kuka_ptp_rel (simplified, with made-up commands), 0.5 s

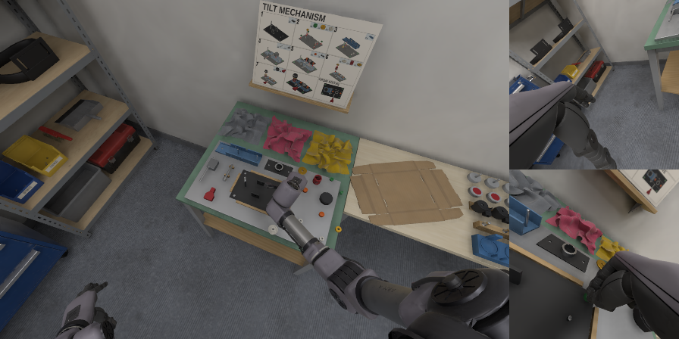R joints 4 4 73 -38 -63 79, 456 -401 804, 3 -6 -100, 42 -91 7, 0, tips 15 42 124, 21 51 125, 5 49 124, -11 40 65, -27 37 59. L joints -5 14 106 11 -63 4, 456 339 889, 0 0 -100, -100 0 0, 96, tips 15 12 123, 26 -105 124, 5 -106 125, -16 -106 122, -40 -102 103. Torso joints 571. Base. Head -36 60. Camera 214 -39 1668, 41 -29 -87, -58 -81 0

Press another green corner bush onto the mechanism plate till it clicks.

R: PTP_REL {A1 0.70, A2 -0.03, A3 -3.94, A4 -1.11, A5 2.56, A6 2.25}
R: SET_thumb({thumb_x 1.7, thumb_y 10.8, thumb_z -8.4})
R: SET_index({index_x -0.2, index_y -5.4, index_z -3.9})
R: SET_middle({middle_x 0.0, middle_y -4.5, middle_z -3.3})
R: SET_ring({ring_x -0.1, ring_y -0.4, ring_z -2.7})
R: SET_little({little_x -0.1, little_y 0.0, little_z -2.9})
L: PTP_REL {A1 -0.02, A2 0.08, A3 0.14, A4 0.04, A5 -0.13, A6 0.06}
